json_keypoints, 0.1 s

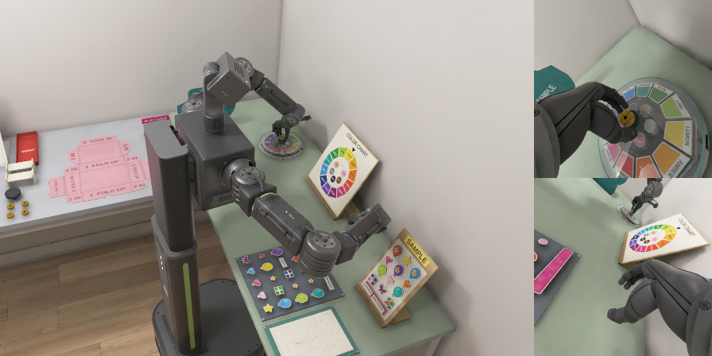R 418 -324 117, 0 0 -100, 35 94 0, 45, tips 12 11 105, 20 68 105, 5 68 105, -8 34 55, -18 33 50. L 526 371 50, 0 0 -100, 8 -100 0, 35, tips 13 -15 104, 20 -63 105, 5 -63 105, -8 -34 55, -18 -33 50. Base. Camera -395 -1153 1265, 38 67 -64, 89 -45 5
{"right": {"points": [418.9, -323.8, 237.2, 407.2, -354.1, 117.3, 429.5, -293.6, 117.2], "thumb": [12.3, 10.7, 104.5], "index": [19.7, 67.8, 105.4], "middle": [4.8, 68.0, 105.1], "ring": [-8.4, 34.1, 55.3], "little": [-17.9, 32.9, 49.7]}, "left": {"points": [525.2, 371.1, 170.1, 528.1, 343.3, 50.2, 523.4, 398.4, 50.0], "thumb": [12.7, -15.2, 104.5], "index": [19.8, -63.0, 104.8], "middle": [5.1, -63.2, 105.0], "ring": [-8.2, -33.6, 55.4], "little": [-17.7, -32.5, 49.6]}, "base": [0.0, 0.0, 0.000]}

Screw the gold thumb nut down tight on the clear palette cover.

{"right": {"points": [418.8, -323.8, 237.3, 407.1, -354.1, 117.3, 429.4, -293.7, 117.2], "thumb": [12.3, 10.3, 104.6], "index": [19.7, 68.6, 105.1], "middle": [4.8, 68.2, 105.2], "ring": [-8.5, 34.6, 55.4], "little": [-17.6, 33.0, 49.6]}, "left": {"points": [524.6, 372.1, 168.6, 526.9, 346.9, 48.7, 523.1, 397.0, 48.6], "thumb": [12.7, -20.2, 104.5], "index": [19.8, -60.0, 104.8], "middle": [5.1, -59.2, 105.0], "ring": [-8.3, -33.3, 56.0], "little": [-17.6, -32.5, 49.8]}, "base": [0.1, 0.0, 0.000]}
